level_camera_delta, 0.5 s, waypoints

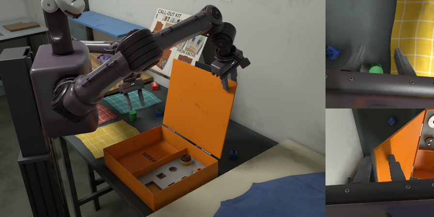R 210 512 1181, 17 93 34, -76 34 -56, 32. L -168 763 1549, 20 92 -33, -85 0 -53, 55. Base. Camera 1646, -2 45 89, 100 6 0

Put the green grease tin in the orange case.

R500500500500500500499 L456515566492484494500 B500500500
